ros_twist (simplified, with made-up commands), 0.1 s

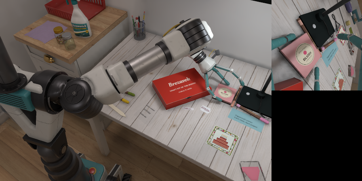R 541 -678 54, -19 -78 -60, -91 -9 40, 126, tips 0 -70 199, 60 34 199, -60 35 199. Base. Camera -281 -529 882, 62 26 -74, 32 -94 -6

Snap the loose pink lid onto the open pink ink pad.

twist: {linear: {x: -0.004, y: 0.002, z: -0.001}, angular: {x: 0.00, y: 0.00, z: 0.00}}
gripper: {position: 0.111}
thumb: {thumb_x: 0.000, thumb_y: 0.060, thumb_z: 0.000}
index: {index_x: -0.050, index_y: -0.030, index_z: 0.000}
middle: {middle_x: 0.050, middle_y: -0.030, middle_z: 0.000}
cmd_vel: {linear: {x: 0.000, y: 0.000}, angular: {z: 0.00}}
